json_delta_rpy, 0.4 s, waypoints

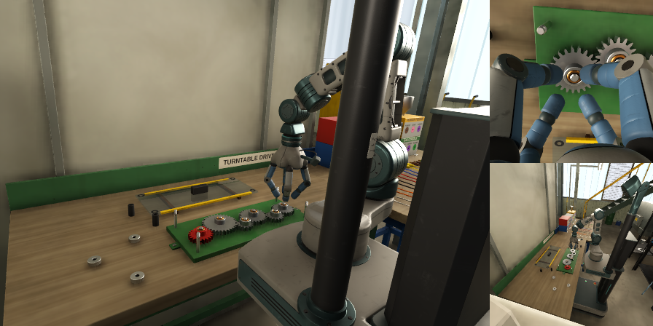R 342 -119 79, 0 0 -100, 65 76 0, 33, tips 0 -26 155, 26 0 155, 0 26 155, -25 0 155. Base. Camera -290 505 443, 77 -56 -30, -57 -82 6

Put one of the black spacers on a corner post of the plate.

{"arm": {"position": {"x": -23.7, "y": -77.7, "z": 27.2}, "rotation": {"roll": 0.0, "pitch": 0.2, "yaw": 0.0}, "grip": 0.14, "thumb": {"thumb_x": 0.0, "thumb_y": 2.4, "thumb_z": 1.1}, "index": {"index_x": -4.5, "index_y": 0.0, "index_z": -0.1}, "middle": {"middle_x": 0.0, "middle_y": -4.0, "middle_z": -0.1}, "ring": {"ring_x": 2.9, "ring_y": 0.0, "ring_z": 0.4}}}
